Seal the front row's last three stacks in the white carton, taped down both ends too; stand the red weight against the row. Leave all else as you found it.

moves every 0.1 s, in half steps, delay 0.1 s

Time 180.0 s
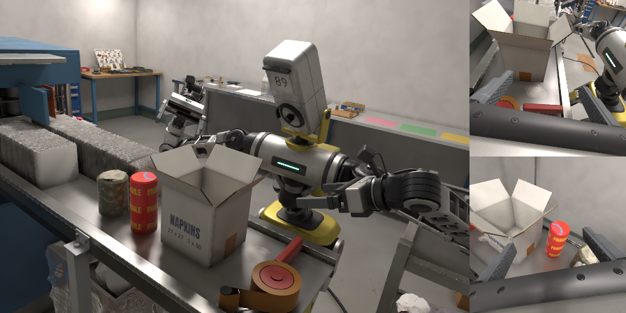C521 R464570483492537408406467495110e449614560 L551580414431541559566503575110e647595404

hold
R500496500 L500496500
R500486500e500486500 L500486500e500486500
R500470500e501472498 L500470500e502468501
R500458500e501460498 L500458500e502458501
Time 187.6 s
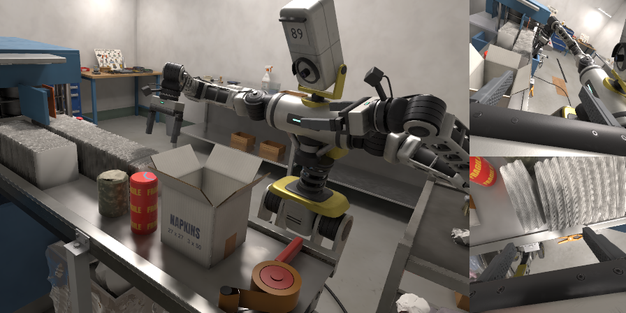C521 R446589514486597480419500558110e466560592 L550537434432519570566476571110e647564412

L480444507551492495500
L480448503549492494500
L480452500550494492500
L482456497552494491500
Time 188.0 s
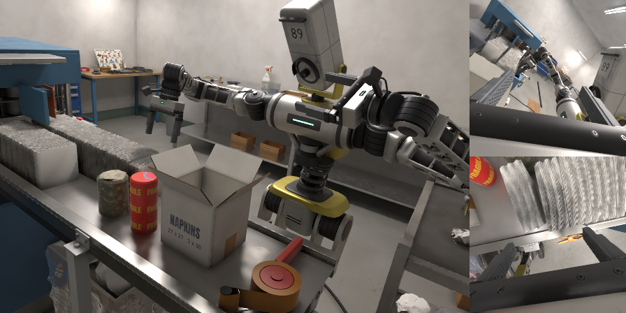C521 R446589514486597480419500558110e466560592 L545525435427494568560447560110e646564411

L483458493550496490500
L483460490549496491500
L484464488550498490500
L485468484551498488500
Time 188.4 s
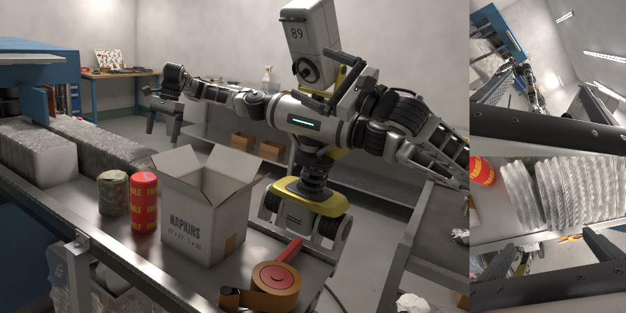C521 R446589514486597480419500558110e466560592 L541515434423475559553424536110e645565411

L486472482551498488500e502492501
L486476482548500488500
L484480481548500488500
L483484480549500487500
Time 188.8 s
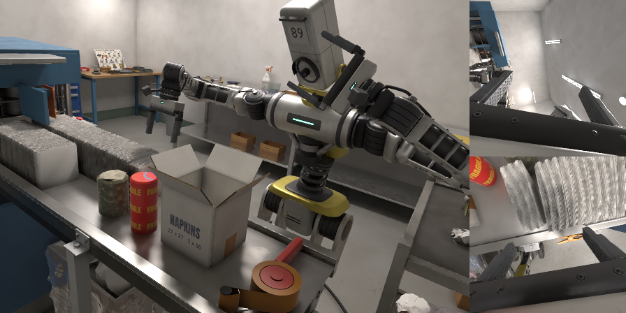C521 R446589514486597480419500558110e466560592 L538509430420462546545411504110e645564411

L484488478549500487500
L485492479549500487500
L484498478551500485500
L482502477549502487500
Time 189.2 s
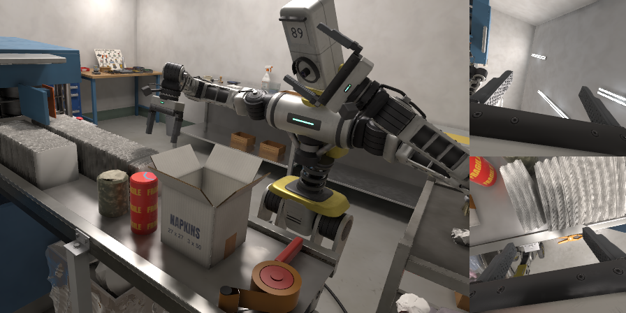C521 R446589514486597480419500558110e466560592 L534506426416455530536412469110e644564410

L482506477548502486500
L483510475549502484500
L487512478549500484500
L485518479548500486500
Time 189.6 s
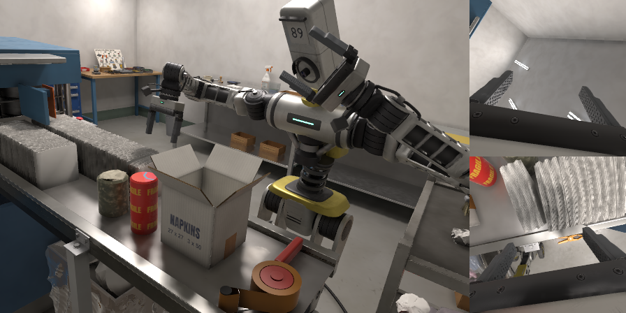C521 R446589514486597480419500558110e466560592 L530507420411457514525427437110e644562410

L484522481548500486500
L485526484549500484500
L488530486547498483500
L488534486547498483500
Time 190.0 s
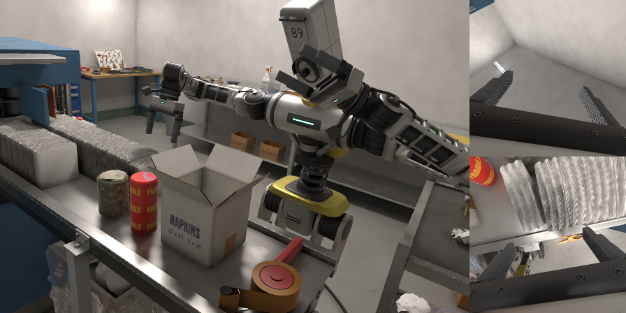C521 R446589514486597480419500558110e466560592 L527512416406465499518453414110e643562410

L488538489549498481500
L490542490549498481500
L492546491547496483500
L492550494546496482495
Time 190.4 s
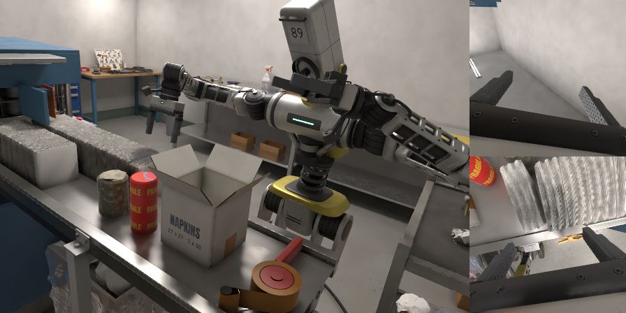C521 R446589514486597480419500558110e466560592 L524520413403481487515486402110e642561409

L495552496547494480500
L498552499545494479492
L502554504545492479500
L505556506545490479490
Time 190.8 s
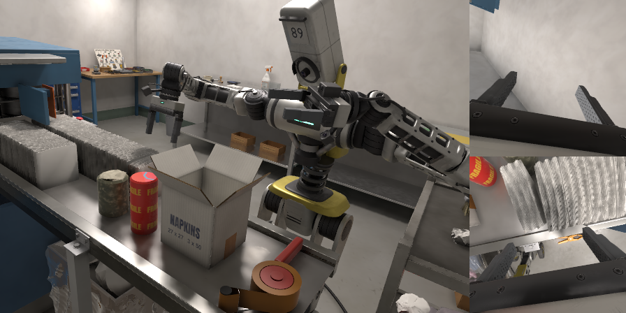C521 R446589514486597480419500558110e466560592 L523532413402502480520519404098e641562409

L508558509545490476500
L512560511543490475486e497490498
Re498504499 L517562515542488474500
L520564517542486474485
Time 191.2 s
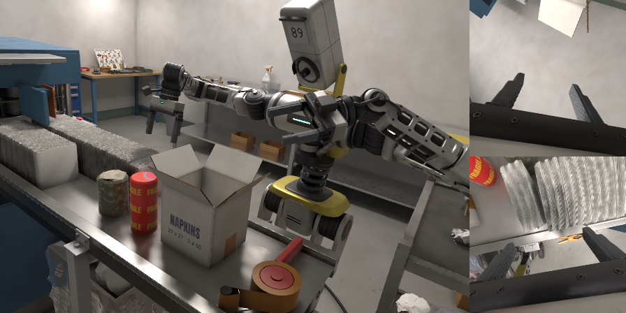C521 R446589514486597480419500559110e466560592 L525545414406527478533546417074e639561408

L520564520542486474500
Re502500501 L523564519540486472485e494492498
L525564521540486472500e493492500
L522558521539486474500
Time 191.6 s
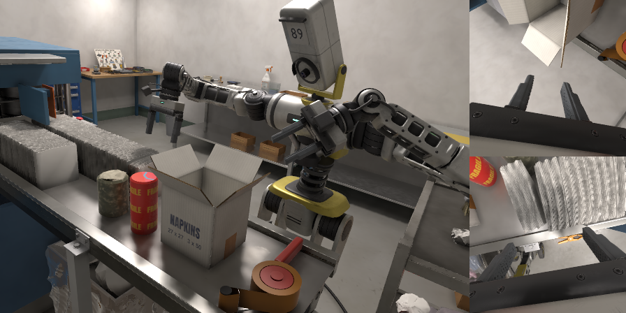C521 R446589514486597480419500558110e466560592 L530559419417552481552560439044e638560407

L512536514525492483500
hold
hold
L500500500
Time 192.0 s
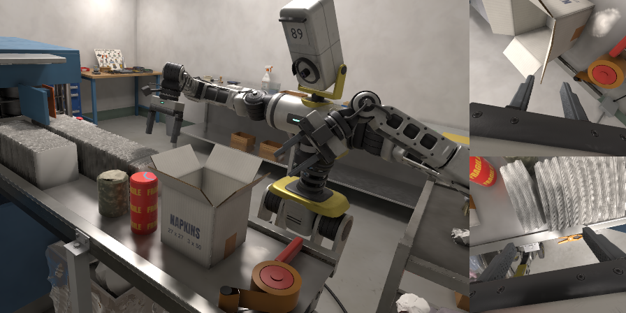C521 R446589514486597480419500558110e466561592 L533567422425565487563563455044e637560407

R499504502500500500470 L496504499500500500497
R489524515501500498500 L471524499
R479546529505500496460 L444544499
R474556535506500495469 L431554499500502500497
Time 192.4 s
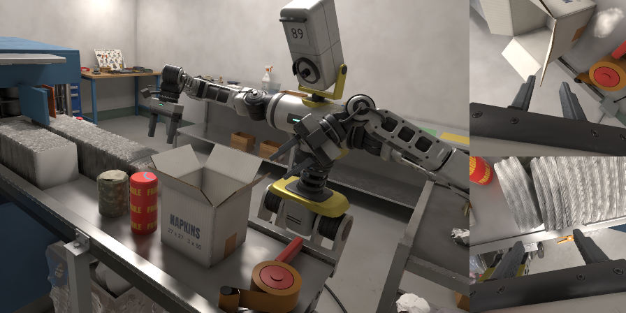C521 R445593516487597481419500559070e467559593 L529571421425565487563563455041e634561406

R474556535505500496466 L435552497500500500481
R481558529504500498500 L448544497499500502500
R485558517504500498500 L461534496499500502478
R486544499 L478520496
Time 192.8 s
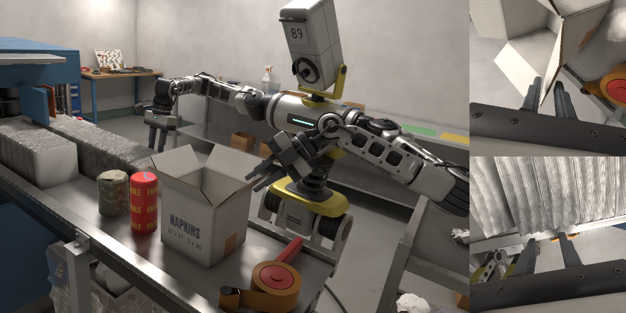C521 R440606523490598485419500558036e472555598 L515582421425565487563563454007e622567404

R485528484
R483514475
R480506470 L496508495500502497500
R476500468 L488508486500514497500
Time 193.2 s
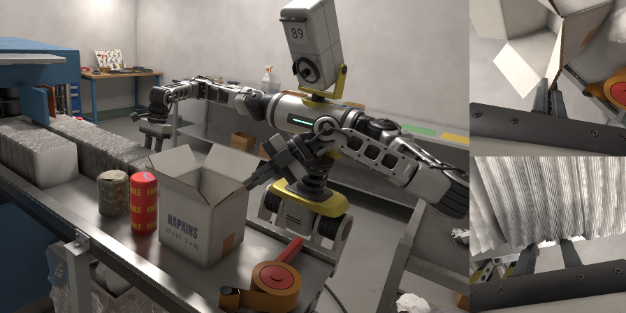C521 R436611520490599486419500558036e469559595 L514582421425564487562564455003e620568404

R479494472500500500503 L481508479500528497500
R489470485 L479508475498532499500
R501444496500500500506 L476508475498534499500
R512442497503498500500 L475508477498534499500
